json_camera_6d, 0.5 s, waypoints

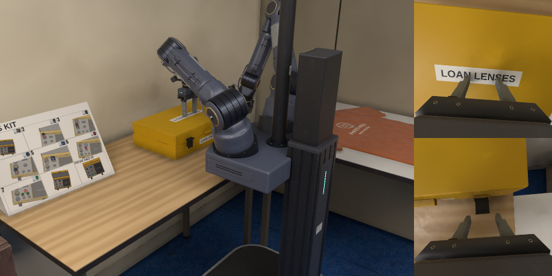R 141 -67 1998, -22 82 53, 63 -29 72, 55. L -80 -120 1989, -1 92 38, 63 -29 72, 59. Base. Camera 778, 0 -92 -38
{"right": {"position": [0.141, -0.067, 1.998], "rotation": [-0.748, -0.487, 0.451, 0.627, -0.294, 0.721], "gripper": 0.055}, "left": {"position": [-0.080, -0.120, 1.989], "rotation": [-0.778, -0.243, 0.580, 0.629, -0.293, 0.720], "gripper": 0.059}, "base": [0.000, 0.000, 0.000]}

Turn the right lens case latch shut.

{"right": {"position": [0.135, -0.042, 2.014], "rotation": [-0.747, -0.489, 0.451, 0.627, -0.291, 0.723], "gripper": 0.045}, "left": {"position": [-0.079, -0.109, 1.993], "rotation": [-0.778, -0.243, 0.580, 0.629, -0.293, 0.720], "gripper": 0.059}, "base": [0.000, 0.000, 0.000]}
